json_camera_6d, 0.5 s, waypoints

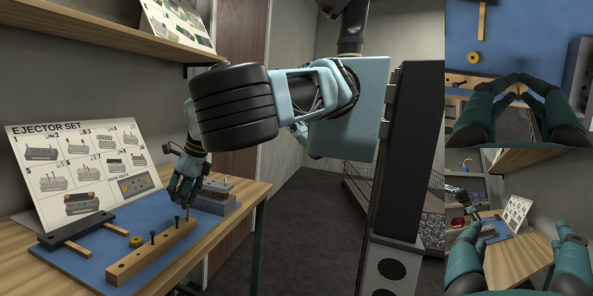R 105 -170 1175, -83 15 -54, -56 -22 80, 112, tips 19 -66 131, 19 66 131, -19 66 131, -19 -66 131. L -106 133 663, -29 91 29, 37 -17 91, 0, tips 19 6 131, 19 -7 131, -19 -12 131, -19 12 132. Base. Camera 1226, 4 -98 -20
{"right": {"position": [0.105, -0.170, 1.175], "rotation": [0.000, -0.965, -0.262, -0.563, -0.216, 0.798], "gripper": 0.112, "thumb": [0.019, -0.066, 0.131], "index": [0.019, 0.066, 0.131], "middle": [-0.019, 0.066, 0.131], "ring": [-0.019, -0.066, 0.131]}, "left": {"position": [-0.106, 0.133, 0.663], "rotation": [-0.881, -0.377, 0.288, 0.372, -0.173, 0.912], "gripper": 0.000, "thumb": [0.019, 0.006, 0.131], "index": [0.019, -0.007, 0.131], "middle": [-0.019, -0.012, 0.131], "ring": [-0.019, 0.012, 0.132]}, "base": [0.000, 0.000, 0.000]}

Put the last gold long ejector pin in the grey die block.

{"right": {"position": [0.105, -0.170, 1.174], "rotation": [0.001, -0.965, -0.262, -0.562, -0.217, 0.798], "gripper": 0.112, "thumb": [0.019, -0.066, 0.131], "index": [0.019, 0.066, 0.131], "middle": [-0.019, 0.066, 0.131], "ring": [-0.019, -0.066, 0.131]}, "left": {"position": [-0.089, 0.063, 0.683], "rotation": [-0.840, -0.394, 0.374, 0.464, -0.161, 0.871], "gripper": 0.000, "thumb": [0.019, 0.005, 0.131], "index": [0.019, -0.003, 0.130], "middle": [-0.019, -0.006, 0.129], "ring": [-0.019, 0.005, 0.129]}, "base": [0.000, 0.000, 0.000]}
